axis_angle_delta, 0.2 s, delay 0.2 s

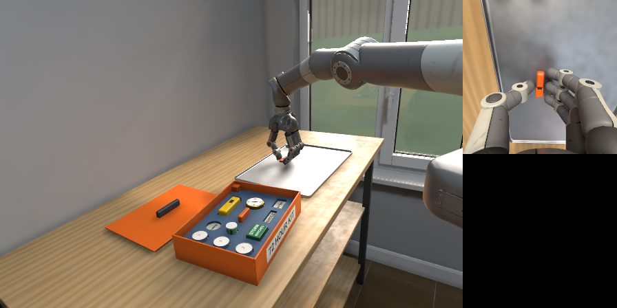R 830 -29 33, 0 0 -100, -89 -45 0, 21, tips 0 -23 176, 30 21 178, 0 21 178, -30 21 178. Base. Camera -116 608 484, 86 -37 -35, -42 -90 -9

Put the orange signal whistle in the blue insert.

position: 0.0 0.0 -0.2; gripper: 0.0; thumb: 0.0 0.6 -0.1; index: 0.0 -0.4 0.0; middle: 0.0 -0.6 0.0; ring: 0.0 -0.5 -0.1
base: 0.0 0.0 0.0
